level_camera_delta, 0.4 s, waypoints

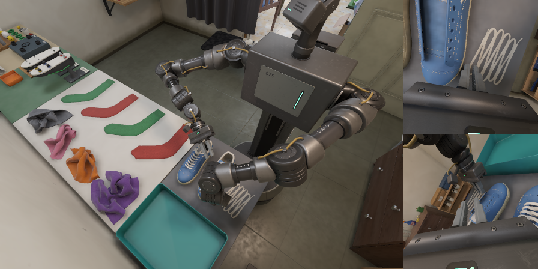R 2 741 396, 35 40 -85, -85 51 -11, 16. L 47 867 254, 18 96 24, 80 0 -60, 8. Base. Camera 920, -4 83 56, 100 4 0

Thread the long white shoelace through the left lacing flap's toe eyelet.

R500500500 L499539497500500500501 B500500500
